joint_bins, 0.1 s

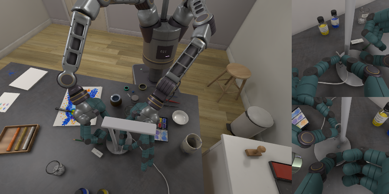R joints 34 58 0 58 35 45 -10, 924 -510 43, 53 41 -74, 62 -78 1, 0, tips 0 0 232, 37 18 174, 0 18 173, -37 18 173. L joints -10 90 36 44 -50 17 72, 981 -425 69, 49 -63 -61, -82 -58 -6, 2, tips 0 16 232, 37 -151 217, 0 -14 235, -37 -151 217. Torso joints 20. Camera 1228 -407 756, -60 15 -78, 17 98 6

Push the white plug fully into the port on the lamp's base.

128 128 128 128 128 128 128 0 128 128 128 128 128 128 128 128 128 128 128 128 128 128 128 128 128 128 128 16 128 128 128 128 128 128 128 128 128 128 128 128 128
